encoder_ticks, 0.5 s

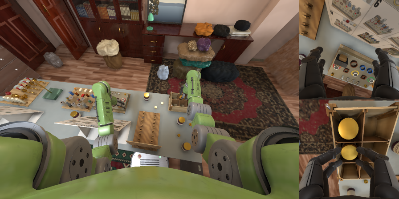R joints 11 32 18 39 34 -107 -151, 618 -301 108, 0 0 -100, -99 10 0, 37, tips 19 -27 146, 18 26 146, -18 25 146, -18 -27 146. L joints 13 -11 40 84 120 148 36, 451 283 166, 0 0 -100, -32 95 0, 126, tips 18 74 147, 18 -74 147, -18 -74 147, -18 74 147. Torso joints 838. Base. Camera 104 1 874, 52 1 -85, 2 -100 0
2172,2407,2256,2491,2438,828,330,37,19,-27,146,18,26,146,-18,25,146,-18,-27,146,2197,1926,2502,3000,3414,3729,2454,126,18,74,147,18,-74,147,-18,-74,147,-18,74,147,838,0,0,2048

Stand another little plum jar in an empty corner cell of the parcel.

2172,2374,2333,2516,2491,725,384,40,18,-28,147,18,28,147,-18,28,147,-18,-28,147,2197,1926,2502,3000,3414,3729,2454,126,18,74,147,18,-74,147,-18,-74,147,-18,74,147,838,0,0,2048
